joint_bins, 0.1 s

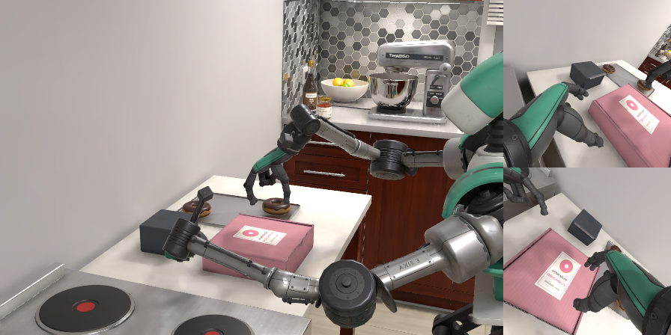R joints 80 23 -54 93 48 -100 50, 570 -55 144, -12 1 -99, 99 3 -12, 70, tips 15 4 124, 24 89 125, 6 90 125, -10 40 66, -21 39 59. L joints 67 34 -39 57 104 -69 0, 648 160 92, -27 -74 -62, -94 35 0, 90, tips 15 6 125, 24 -99 125, 6 -99 125, -10 -40 66, -22 -39 59. Torso joints 232. Base. Camera 103 1293 681, 34 -89 -30, -93 -36 0

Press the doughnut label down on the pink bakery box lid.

124 144 135 145 132 131 123 186 128 128 128 128 128 128 128 128 128 128 128 128 128 128 128 125 139 130 143 132 127 135 239 128 128 128 128 128 128 128 128 128 128 128 128 128 128 128 128 128 128 128
